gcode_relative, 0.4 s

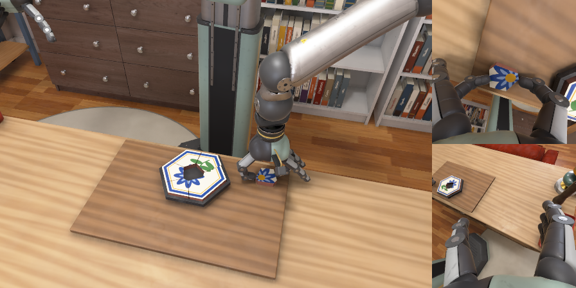R 460 -330 270, 61 46 -64, 60 -80 0, 126, tips 0 -75 145, 23 74 147, 0 74 147, -23 74 147. L 448 321 23, -1 2 -100, 47 -88 -3, 46, tips 0 33 131, 23 -97 134, 0 -30 131, -23 -98 133. Base. Camera 1019 418 693, -66 -27 -70, -37 93 0

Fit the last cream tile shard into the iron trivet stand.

T2 G91 G1 X0.6 Y-0.4 Z1.3 A0.0 B0.0 C0.0 S40.4
T2 M100 (thumb) 0.0 -1.1 -2.2
T2 M100 (index) 0.0 3.9 2.7
T2 M100 (middle) 0.0 1.5 -0.4
T2 M100 (ring) 0.0 4.6 2.8
